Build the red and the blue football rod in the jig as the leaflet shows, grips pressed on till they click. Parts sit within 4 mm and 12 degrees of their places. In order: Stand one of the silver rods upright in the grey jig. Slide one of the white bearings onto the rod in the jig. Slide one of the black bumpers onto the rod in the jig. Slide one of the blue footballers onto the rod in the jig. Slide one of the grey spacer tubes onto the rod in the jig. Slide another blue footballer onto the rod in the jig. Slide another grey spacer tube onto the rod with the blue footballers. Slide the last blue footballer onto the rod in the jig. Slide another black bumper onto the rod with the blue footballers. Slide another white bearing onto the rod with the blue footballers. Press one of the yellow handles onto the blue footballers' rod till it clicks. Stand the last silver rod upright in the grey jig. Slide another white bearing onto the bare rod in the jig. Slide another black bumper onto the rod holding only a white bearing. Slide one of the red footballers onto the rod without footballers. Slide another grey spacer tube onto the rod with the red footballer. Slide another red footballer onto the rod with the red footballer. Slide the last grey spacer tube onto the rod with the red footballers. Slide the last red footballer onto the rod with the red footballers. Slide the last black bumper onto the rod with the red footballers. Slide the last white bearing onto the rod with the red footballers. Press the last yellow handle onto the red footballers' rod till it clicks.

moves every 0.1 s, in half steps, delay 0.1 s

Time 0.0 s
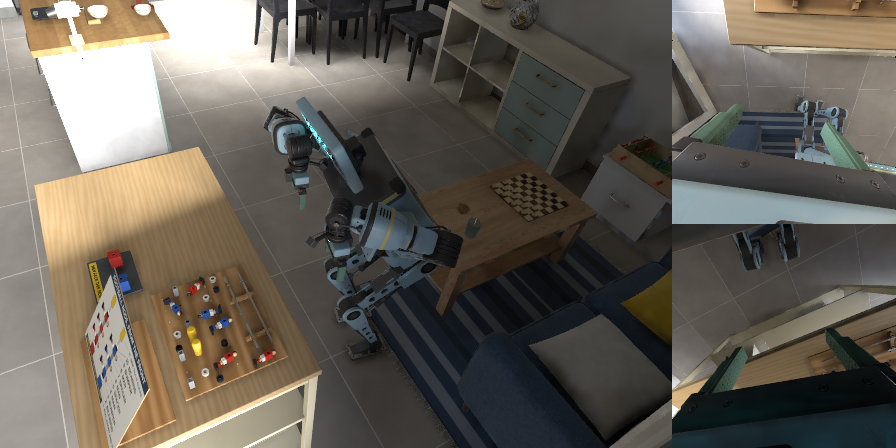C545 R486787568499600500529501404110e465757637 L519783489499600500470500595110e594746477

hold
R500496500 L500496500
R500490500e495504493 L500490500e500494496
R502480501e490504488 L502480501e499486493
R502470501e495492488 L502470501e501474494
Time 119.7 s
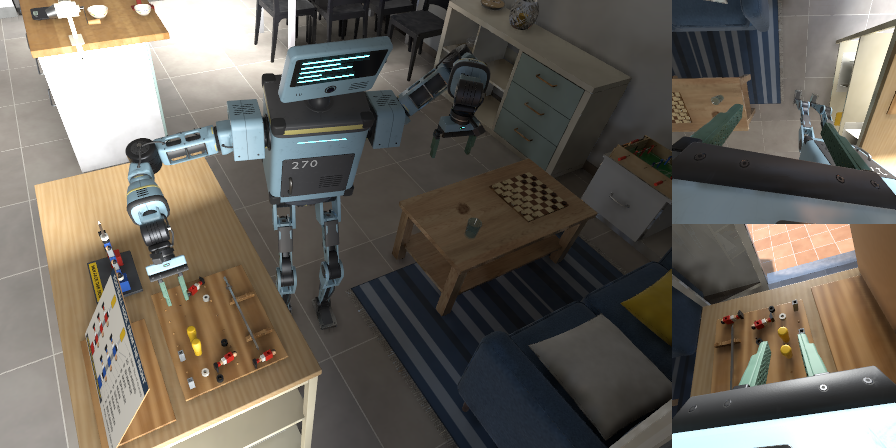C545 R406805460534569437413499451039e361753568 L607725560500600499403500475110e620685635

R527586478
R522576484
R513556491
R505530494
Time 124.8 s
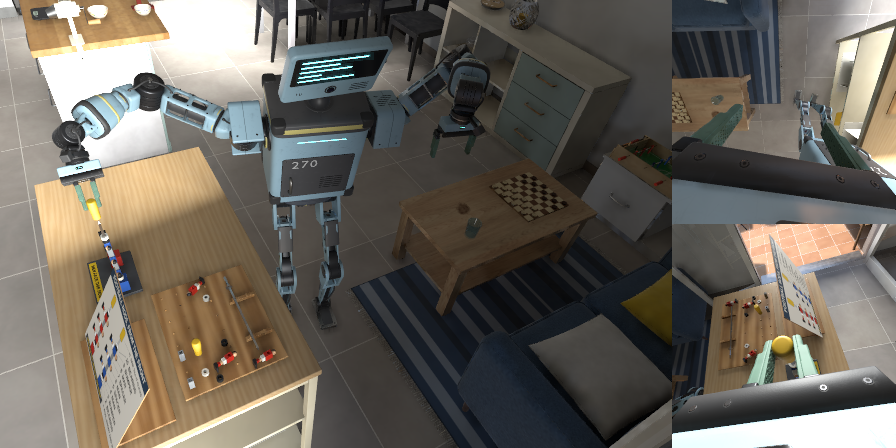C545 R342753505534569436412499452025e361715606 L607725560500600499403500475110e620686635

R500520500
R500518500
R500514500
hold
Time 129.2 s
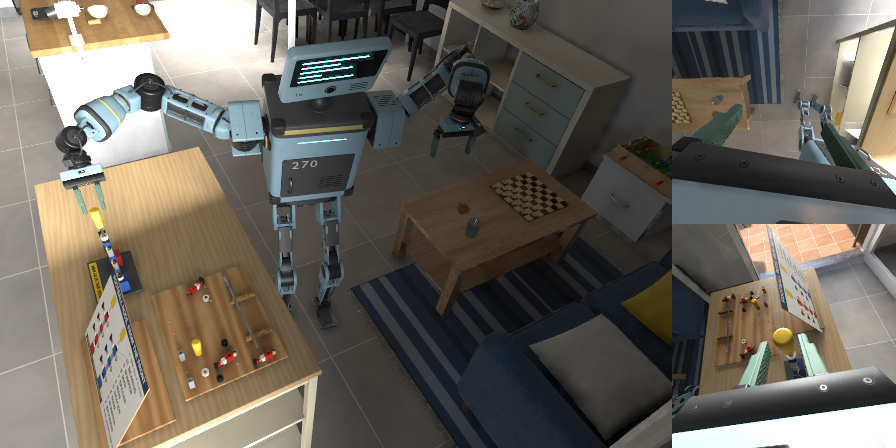C545 R340759508534569436412499452039e361717609 L607725560500600499403500475110e620685635

R523504556511500505500
R554528557518498509487
R577548551523498512500
R591560542527500514500
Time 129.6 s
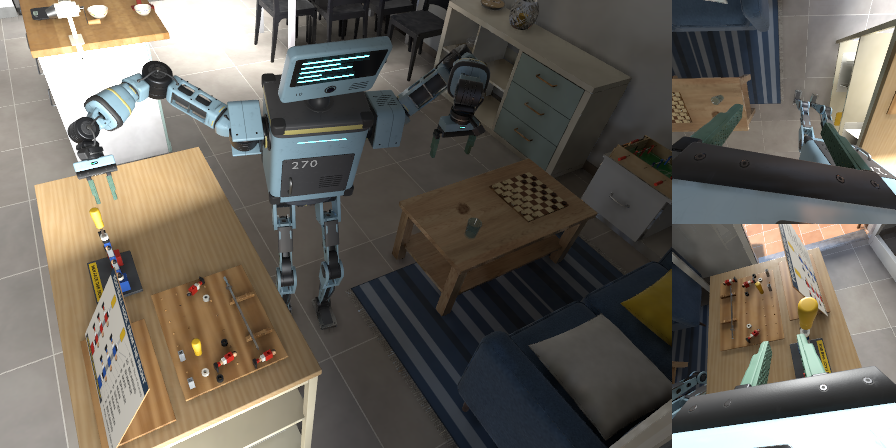C545 R347761522530577444412499452029e365711619 L607725560500600499403500475110e620685635

R597568529530500515500
R597572520534500517500
R597574513536500518500
R596574506536498518500e521442410
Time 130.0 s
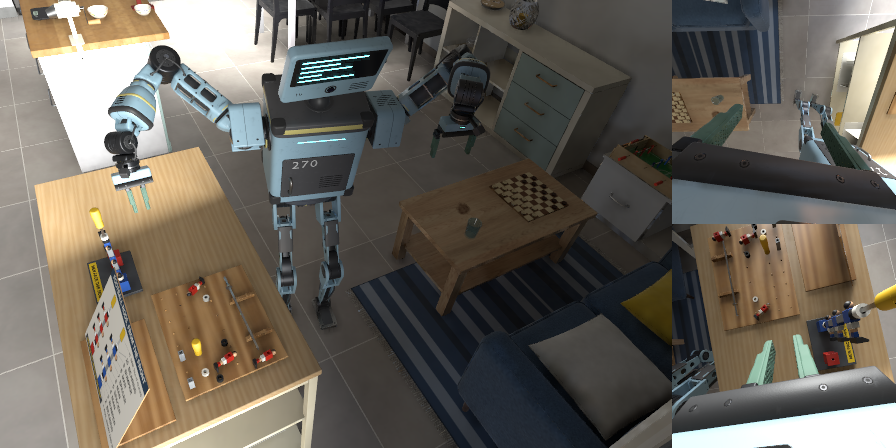C545 R366774528521590461412499452026e373697618 L607725560500600499403500475110e620685635

R595572499537498519500e502476398
R593570493537500519500e485508389
R582564488534502517500e476532389
R573556485529502517500e485536385
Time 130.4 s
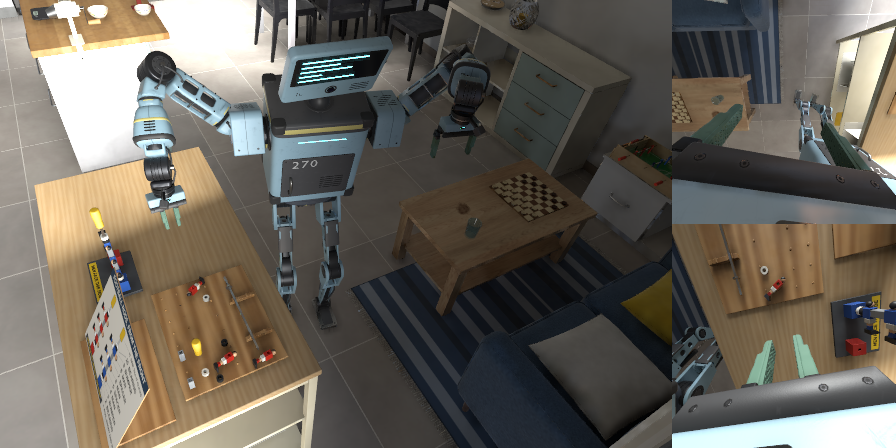C545 R389792528504600492413500451026e375690595 L607725560500600499403500475110e620685635

R565552483526500515500e500534381
R559546481523500512500e510534388
R556544479521502511500e507548398
R553542480520500510500e501566409
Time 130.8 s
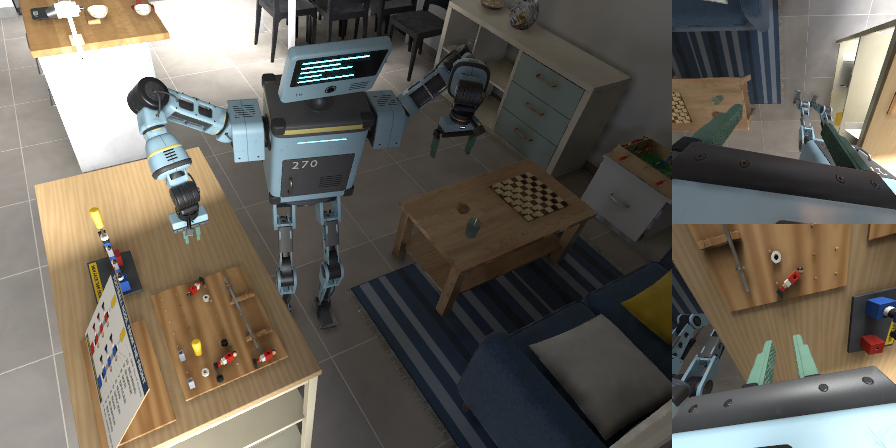C545 R403803523493599511413499451026e374698569 L607725560500600499403500475110e620685635

R548538477518500509500e511560416
R543536477516500508500
R546538476516500508500
R554542469516500508500
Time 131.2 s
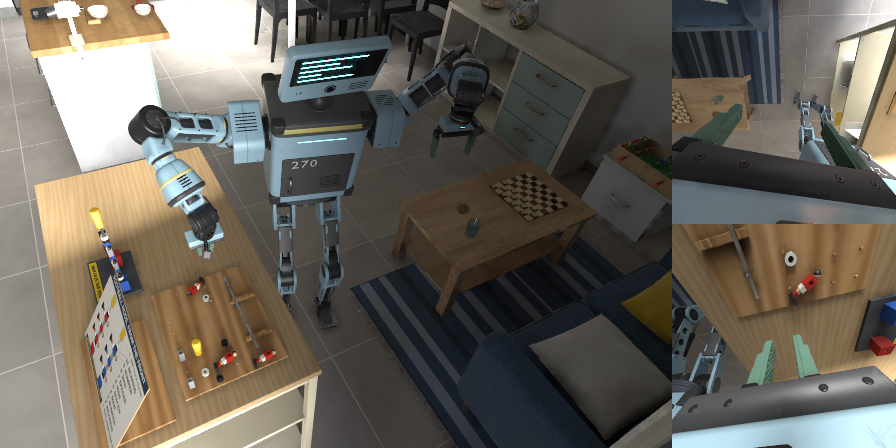C545 R413812518485596525413499451026e379709549 L607725560500600499403500475110e620685635

R560552461518500509500
R563560456516500508500e588552410
R561564455509500505500e567568431
R549558460504500502500e551560452
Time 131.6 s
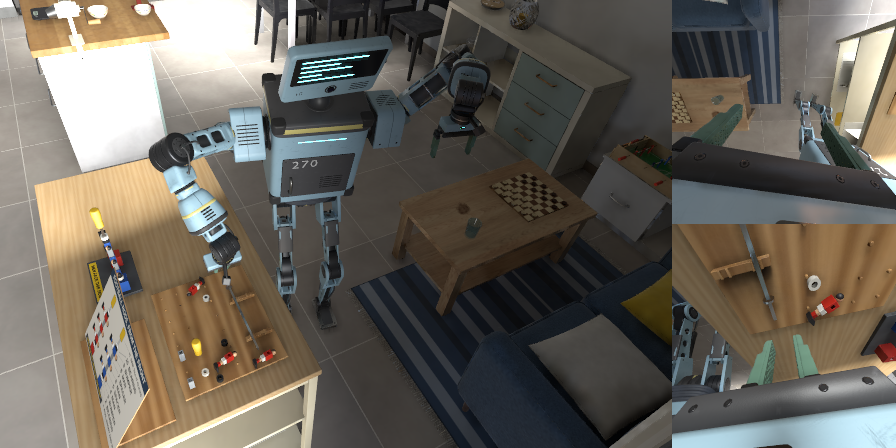C545 R427823509478590537413499450026e398716528 L607725560500600499403500475110e620685635

R530544472
R515528483
hold
R501504498
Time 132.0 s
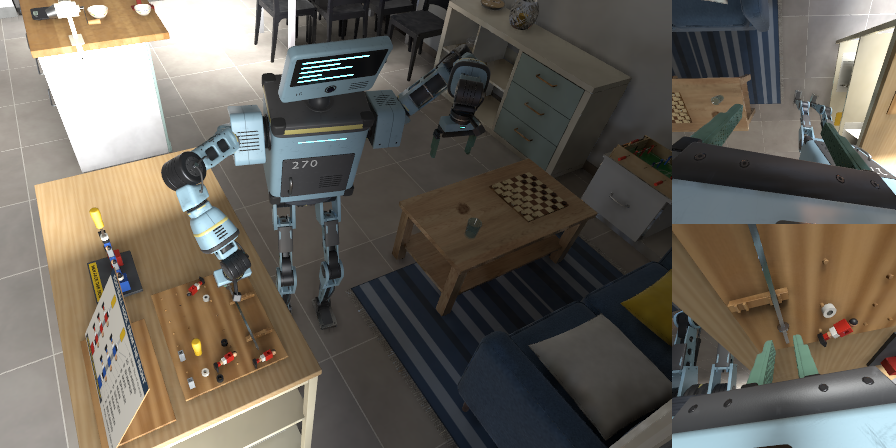C545 R433832504478590538413499450026e407726521 L607725560500600499403500475110e620685635

hold
hold
hold
R498518499
R500536500
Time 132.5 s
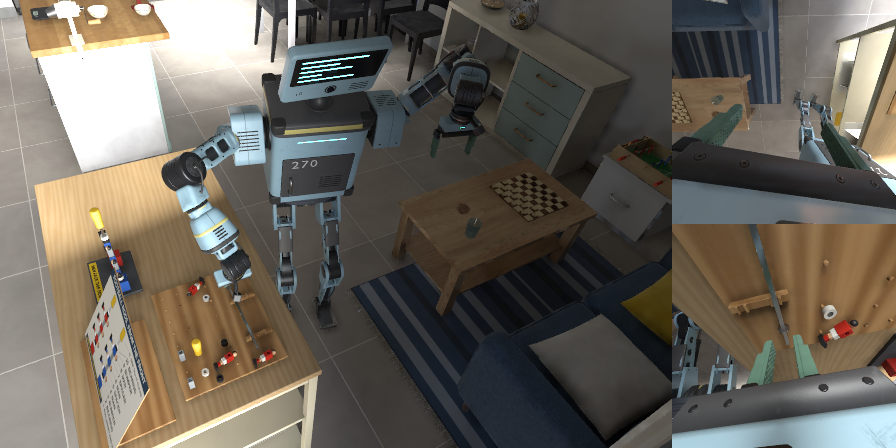C545 R433832504478590537413499450026e407727521 L607725560500600499403500475110e620685635

R500548500
R501550498
R500542500
R502530501
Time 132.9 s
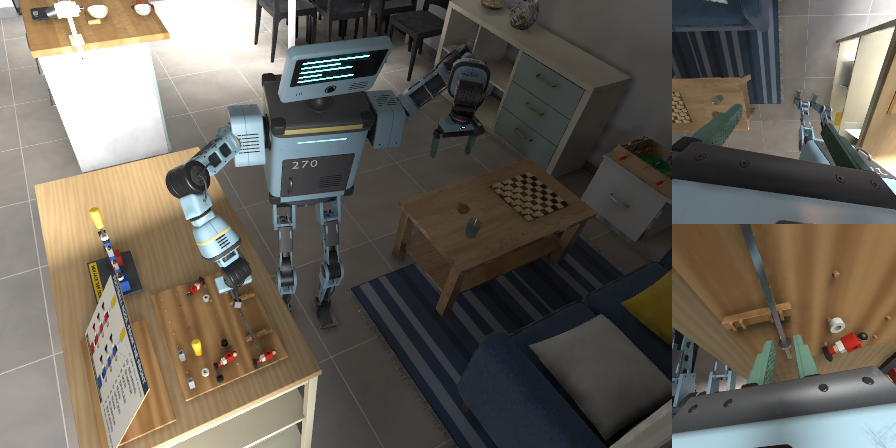C545 R433842504478590537413499450026e410733518 L607725560500600499403500475110e620685635

R500516500
hold
hold
R500500500500500500474
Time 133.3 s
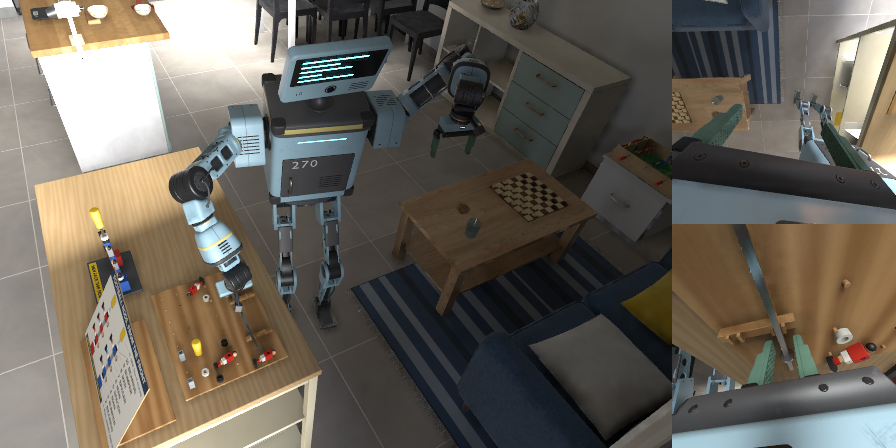C545 R433846504478590537413499450026e411736517 L607725560500600499403500475110e620685635

hold
hold
hold
hold
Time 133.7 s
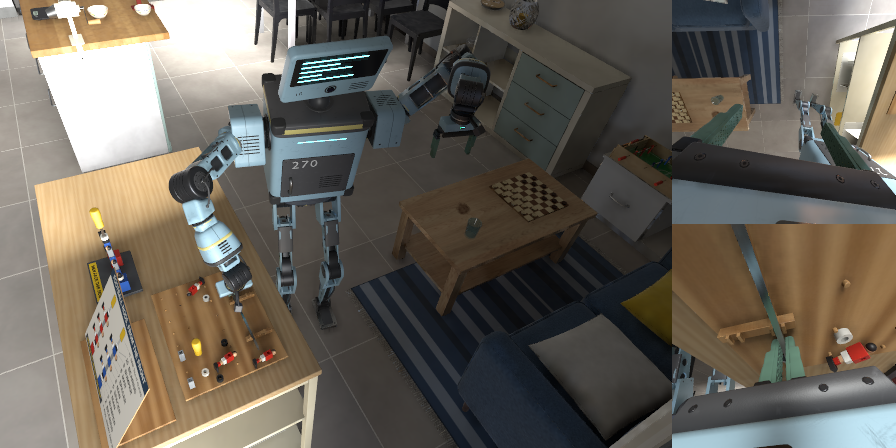C545 R433846504478590537413499450006e412736517 L607725560500600499403500475110e620685635

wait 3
R500480500
R497460505496500498500
R486442520489500495500
R471436539483500489500e420434551
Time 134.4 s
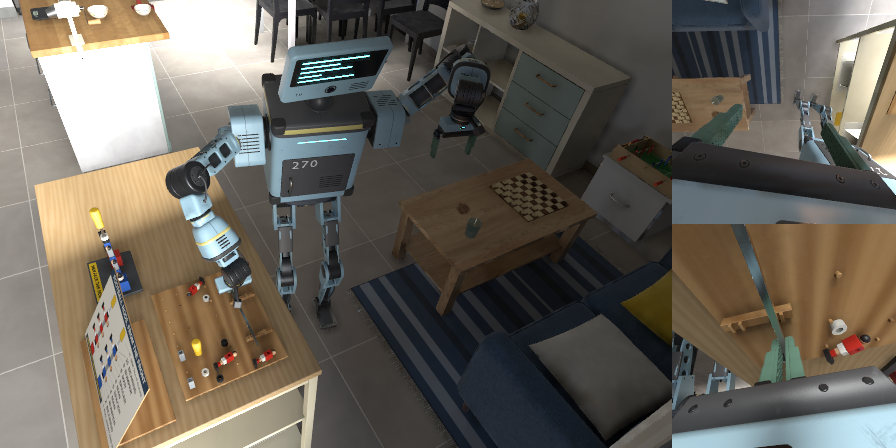C545 R433840505479591535413499450006e410732519 L607725560500600499403500475110e620685635

R456440552476502486500e397436575
R448448559471502486500e387452595
R456460552475500487500e398472594
R465474538481500488500e422492584 Le500498500
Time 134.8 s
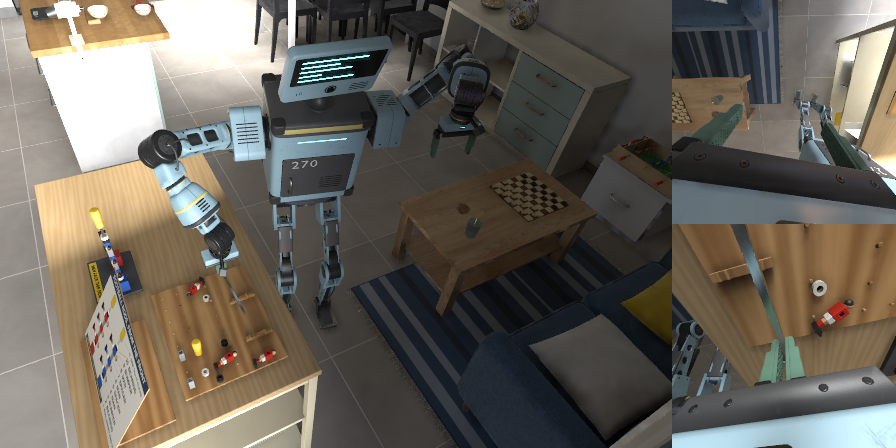C545 R423828516489598517413499451006e388719535 L607725560500600499403500475110e620685635

R469480527483500489500e428510585
R469482525484498492500e438506583
R471482526482498491500e464482571
R470480523482500491500e482462562
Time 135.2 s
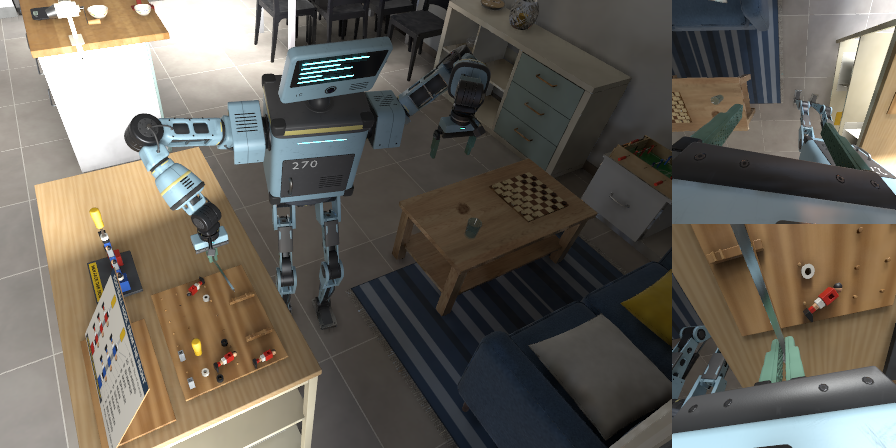C545 R416824522497600505413500451006e371719554 L607725560500600499403500475110e620686635

R467482521482500491500
R465482520482500491500
R464482522480500490500
R461482523479500489500
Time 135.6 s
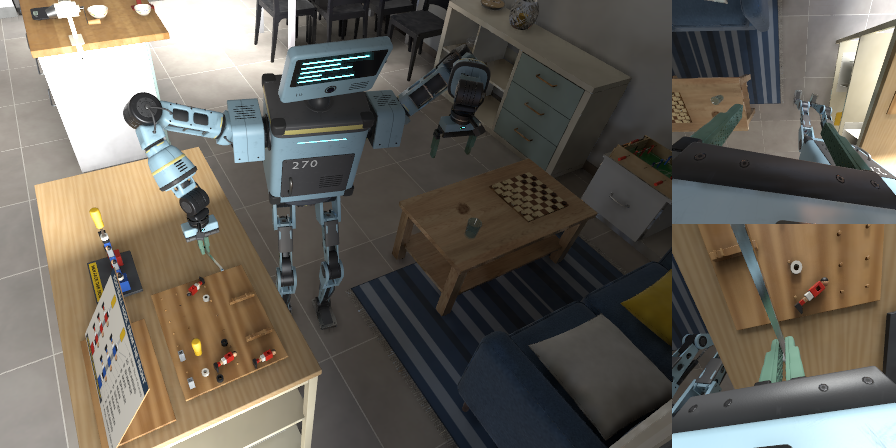C545 R408819528505599489413499451006e369709567 L607725560500600499403500475110e620686635

R450478524475500487500
R440476526471502486500
R433474526468502484500
R421474527463500479500e511470562
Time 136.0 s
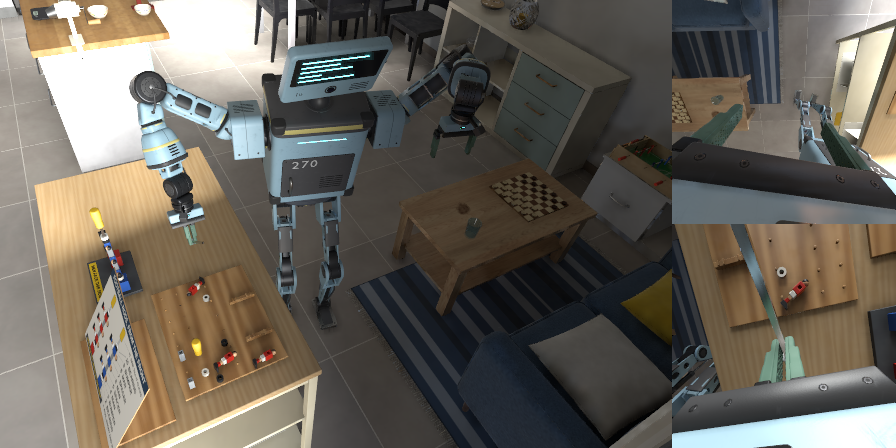C545 R397814533516594469413499451006e371697582 L607725560500600499403500475110e620685635

R409472525460500477500
R398472520458500476500
R392476515458500476500
R389484506460500477500
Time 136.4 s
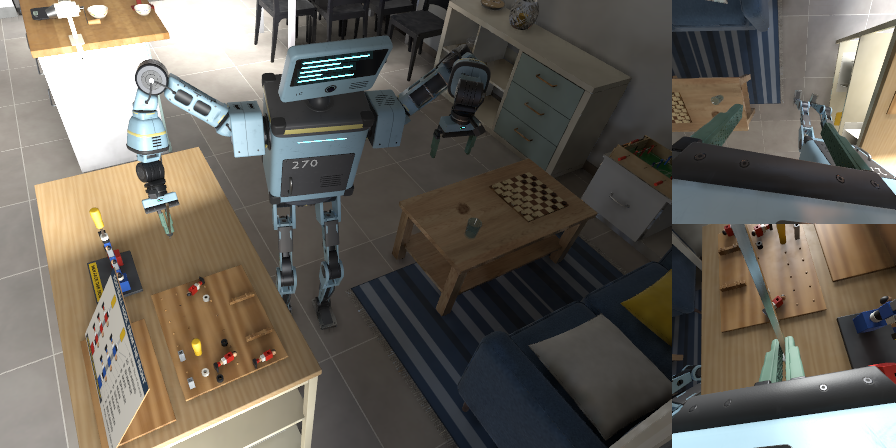C545 R376808538531576442413499452006e372694593 L607725560500600499403500475110e620685635

R388490499461502480500
R387500492464502482500
R390510487471500486500
R403520480480500490500
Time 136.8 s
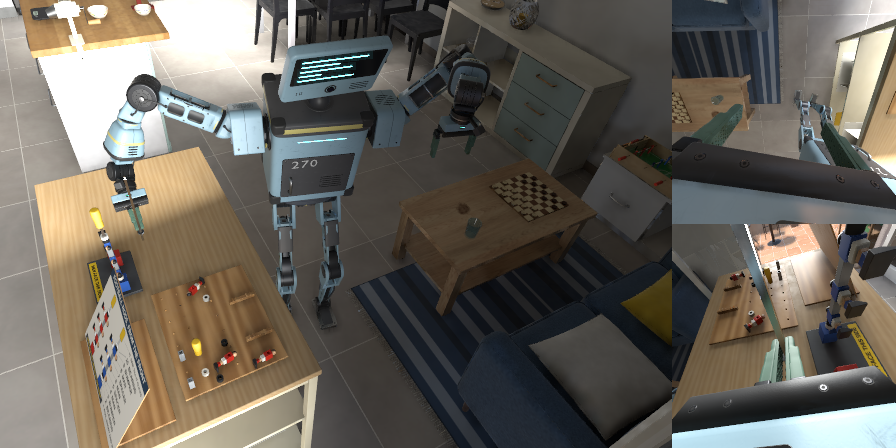C545 R354807538540554426412499452006e363708593 L607725560500600499403500475110e620685635

R419528479489502495500
R442526482
R465520485
R484510492
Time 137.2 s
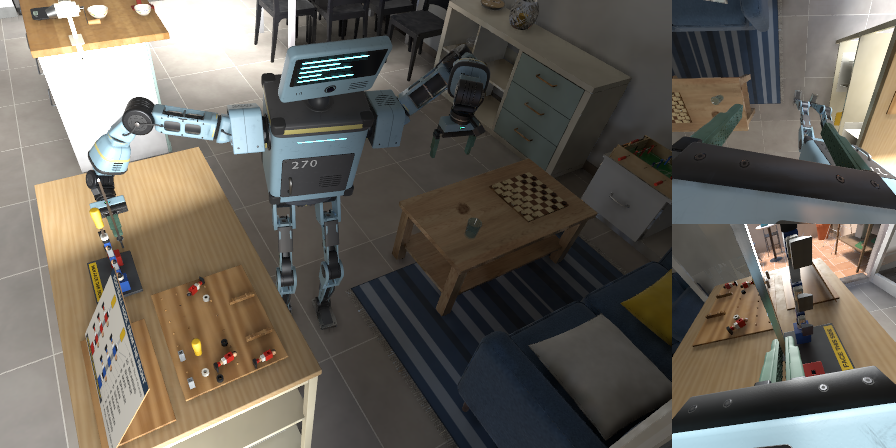C545 R335813534543545422412499452006e358726587 L607725560500600499403500475110e620685635

hold
hold
R501500498
hold
R500500500
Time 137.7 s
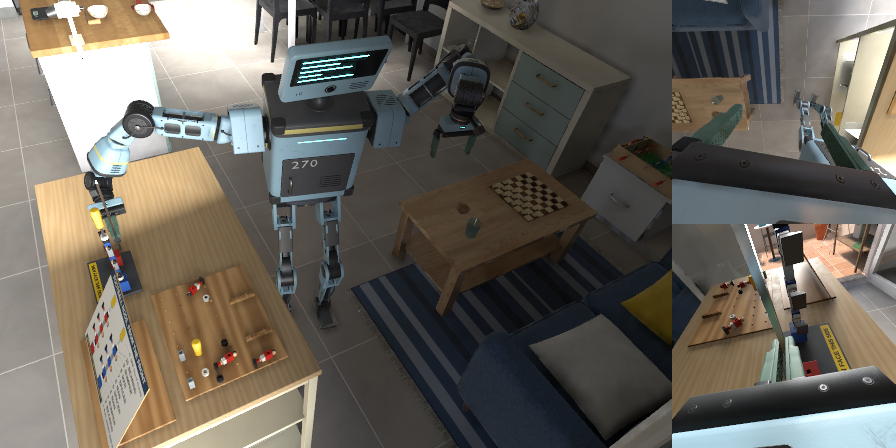C545 R334813534542545421412499452006e357728586 L607725560500600499403500475110e620685635

hold
hold
R485502495498500499500
R471504490
R470510489
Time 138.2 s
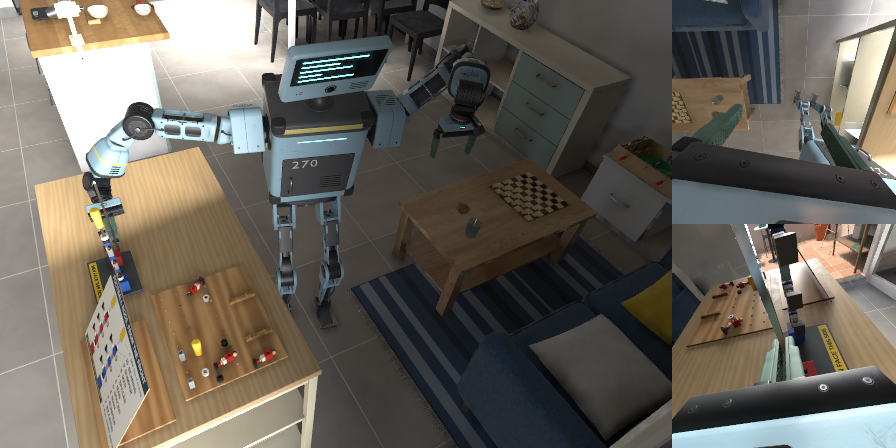C545 R332814533542545421412499452006e357730585 L607725560500600499403500475110e620685635

R475516492
R487518495
R496516498
R500516500
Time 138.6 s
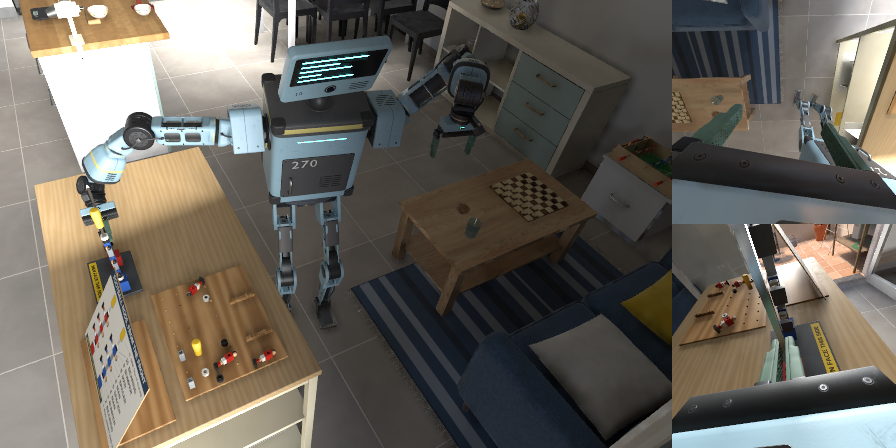C545 R327817531543544421412499452006e357737582 L607725560500600499403500475110e620685635

R500516500
R501510498
hold
hold
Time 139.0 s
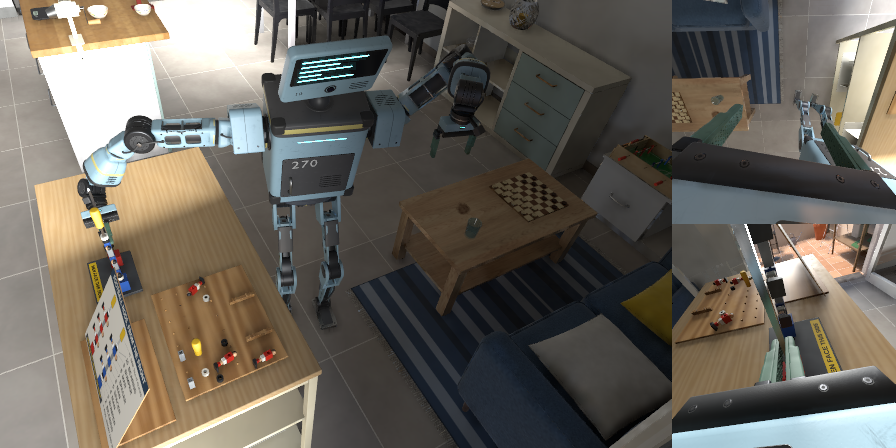C545 R327820531542545421412499452006e357740581 L607725560500600499403500475110e620685635

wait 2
R500514500
R500528500
R501534498
R501534498
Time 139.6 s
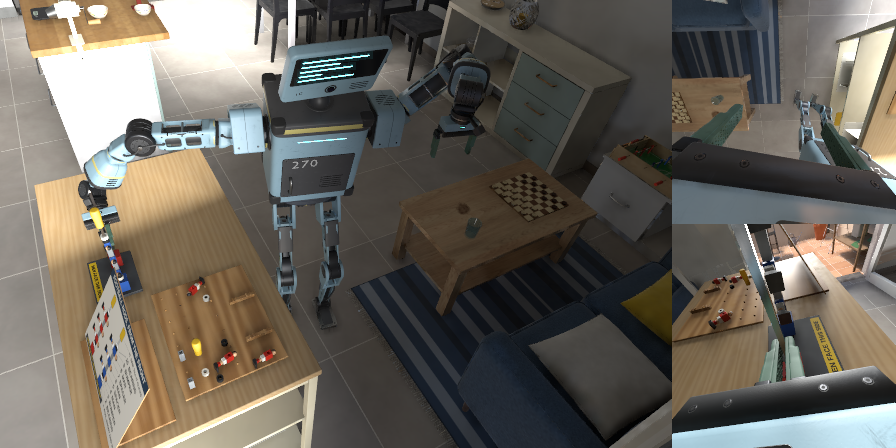C545 R327823531542545421412499452006e357743579 L607725560500600499403500475110e620685635

R501530498
R503524499
R501514498
R501506498502500501521
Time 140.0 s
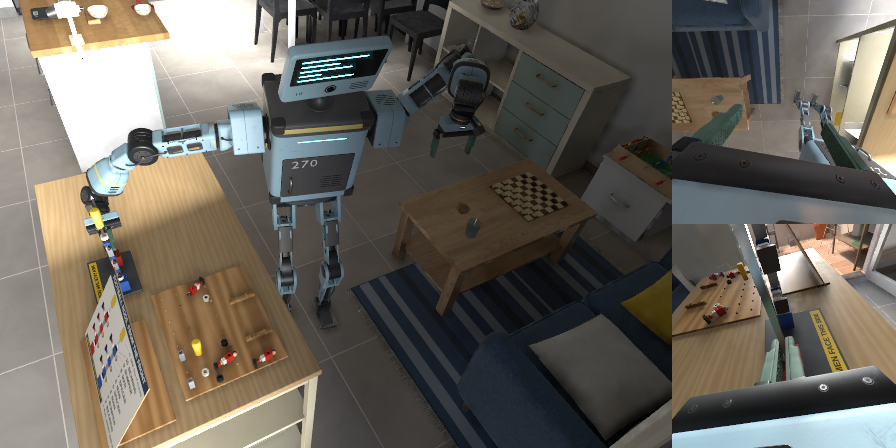C545 R327829531542544421412499452006e358750577 L607725560500600499403500475110e620685635

hold
hold
hold
hold
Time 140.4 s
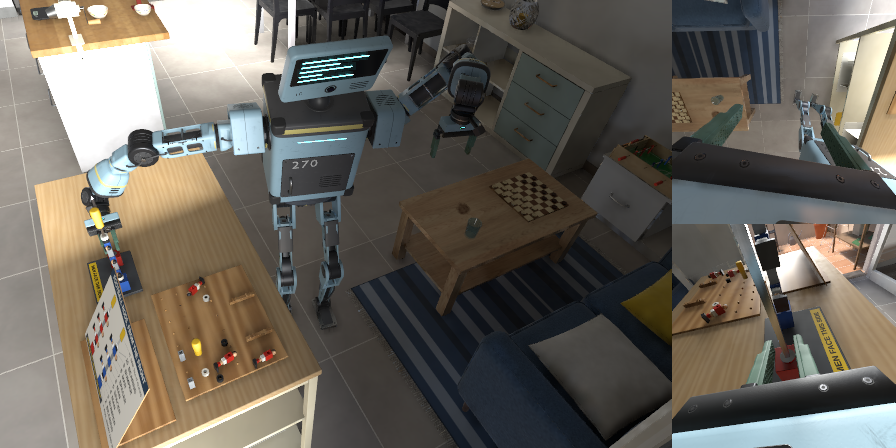C545 R327830531542545421412499452027e358750577 L607725560500600499403500475110e620685635

hold
hold
R493490514
R486480531
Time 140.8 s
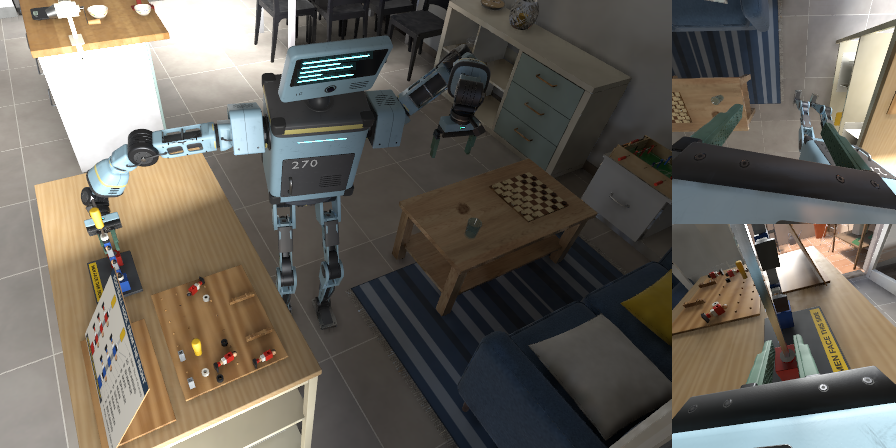C545 R327830531542545421412499452027e358750577 L607725560500600499403500475110e620685635

R491474545500498500500
R506474555502496501500
R537476564504494502500
R569478567504490502506
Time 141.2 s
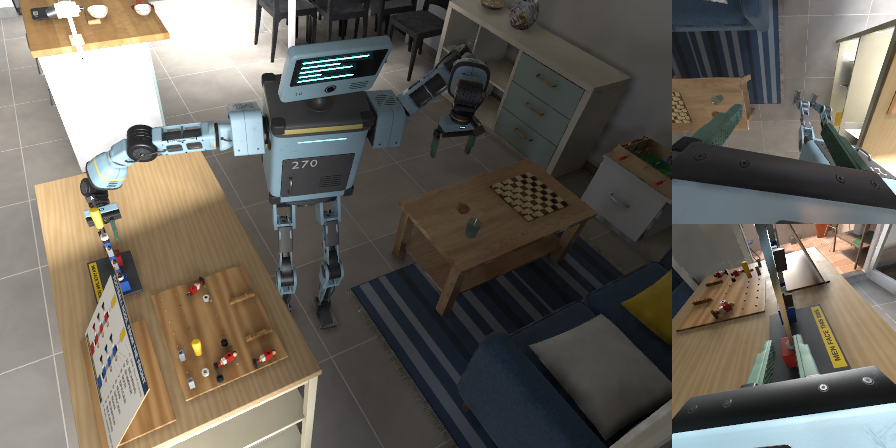C545 R326825540543546422413499451027e357746579 L607725560500600499403500475110e620685635

R593480561505488503500
R606484552507486504500
R616486537507482504500
R619490522506482505500e515432519
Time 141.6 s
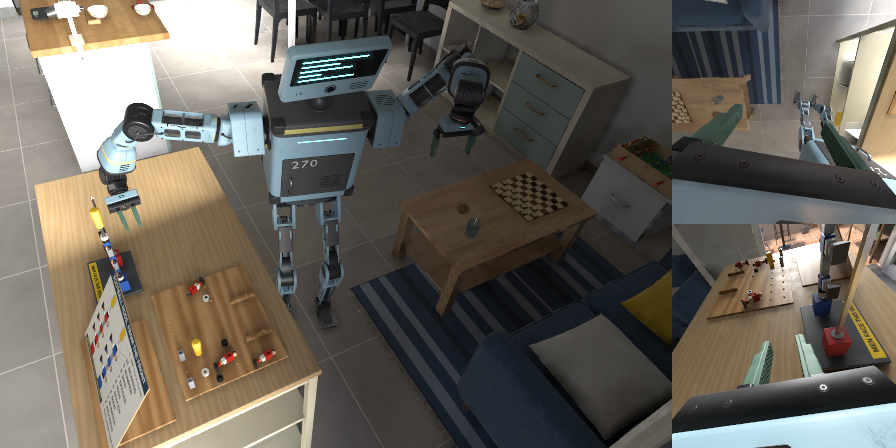C545 R342821553547549426416498446033e358728584 L607725560500600499403500475110e620685635

R620492507508482506500e517438515
R621492492509480505500e519446507
R616494474508480506500
R609498457508480506500
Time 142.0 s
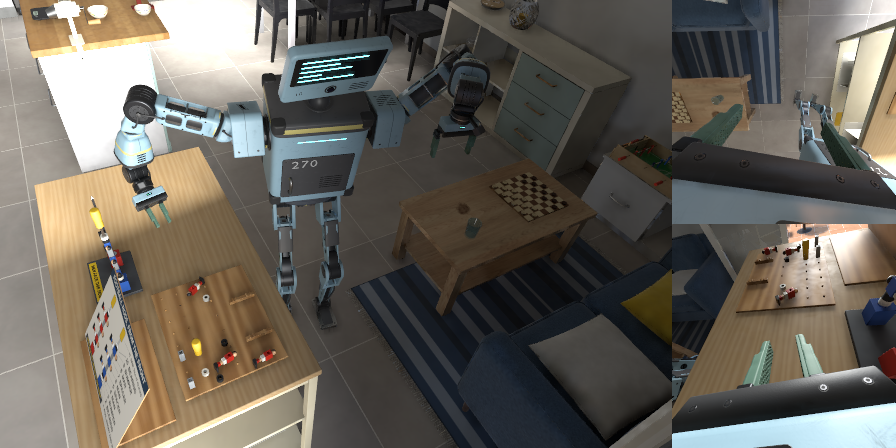C545 R368819556553555436424498436033e361714587 L607725560500600499403500475110e620685635

R601502442508482506500
R590506429508482506500
R579508419508482506500
R570512410505484507500
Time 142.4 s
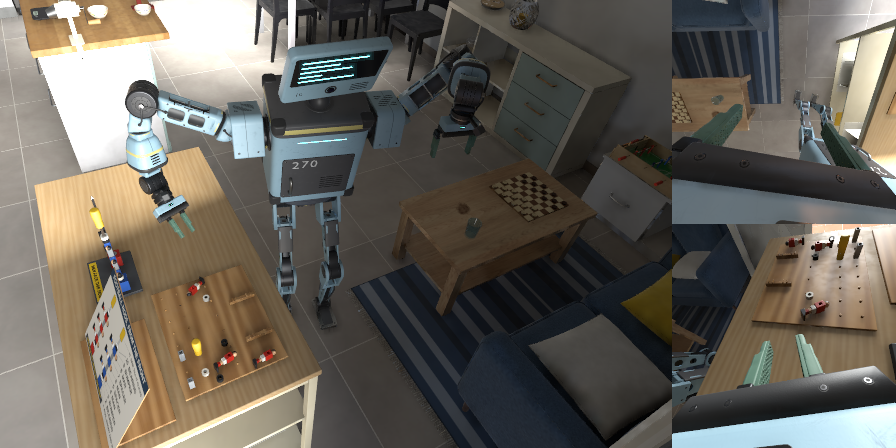C545 R394819544559562448435499424033e364709584 L607725560500600499403500475110e620686635

R561516403504486506500
R550520402504488505500
R540520408504490505500
R529520416502492505500e497548458
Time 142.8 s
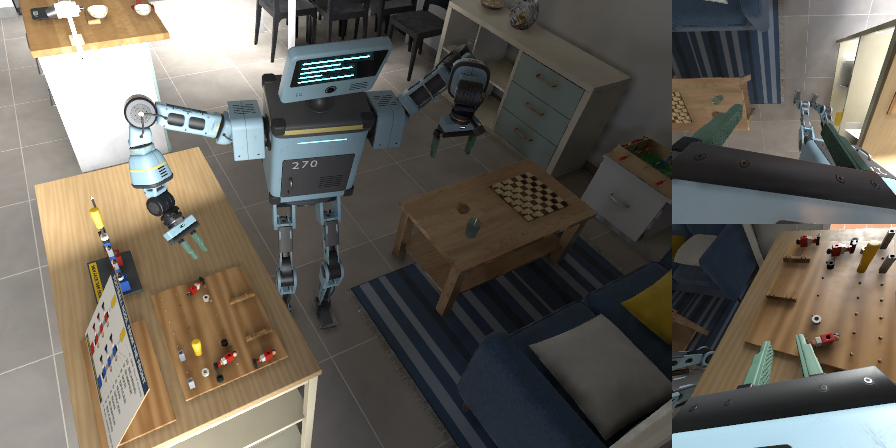C545 R407823523561567458444499417033e363716575 L607725560500600499403500475110e620686635

R522522421500494504500
R516522429
R512526437
R509524446500500500500
